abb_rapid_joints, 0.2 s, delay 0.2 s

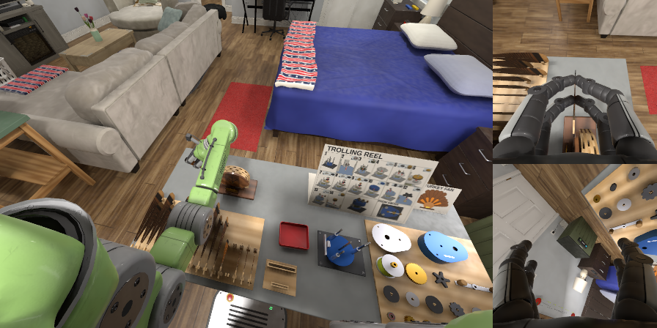R joints 80 -4 55 76 147 104 14, 181 -760 276, 11 -63 -77, 63 64 -44, 126, tips 18 -74 147, 18 74 147, -18 74 147, -18 -74 147. L joints -1 3 55 47 93 128 -55, 558 346 190, 0 64 -77, 100 -1 0, 0, tips 19 5 145, 18 -6 146, -18 -6 145, -18 5 145. Torso joints 834. Base. Head 12 52. Camera 108 14 817, 60 13 -79, 21 -98 0
T_ROB_R: MoveAbsJ [80.2,-3.9,54.6,75.7,147.4,104.5,14.2], vmax, fine, tool0;
T_ROB_R: g_MoveTo 126.1;
T_ROB_R: Set_thumb [18.4,-73.9,146.7];
T_ROB_R: Set_index [18.4,73.7,146.7];
T_ROB_R: Set_middle [-18.4,73.7,146.7];
T_ROB_R: Set_ring [-18.4,-73.7,146.7];
T_ROB_L: MoveAbsJ [-1.4,3.0,55.4,46.8,93.1,128.1,-54.9], vmax, fine, tool0;
T_ROB_L: g_MoveTo 0.0;
T_ROB_L: Set_thumb [18.5,5.2,144.8];
T_ROB_L: Set_index [18.4,-5.5,145.6];
T_ROB_L: Set_middle [-18.4,-5.6,145.3];
T_ROB_L: Set_ring [-18.4,5.3,145.5];
Set_torso [833.5];
Set_base [0.0,0.0,0.0];
Set_head [11.9,51.9];

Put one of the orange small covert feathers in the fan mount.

T_ROB_R: Set_thumb [18.4,-73.8,146.7];
T_ROB_R: Set_index [18.4,73.6,146.7];
T_ROB_R: Set_middle [-18.4,73.6,146.7];
T_ROB_R: Set_ring [-18.4,-73.6,146.7];
T_ROB_L: MoveAbsJ [-3.0,10.3,49.2,42.7,94.7,125.4,-49.9], vmax, fine, tool0;
T_ROB_L: Set_thumb [18.5,-24.6,124.0];
T_ROB_L: Set_index [18.4,37.3,109.0];
T_ROB_L: Set_middle [-18.4,36.3,109.6];
T_ROB_L: Set_ring [-18.4,-37.5,108.8];
Set_base [0.0,-0.1,0.0];
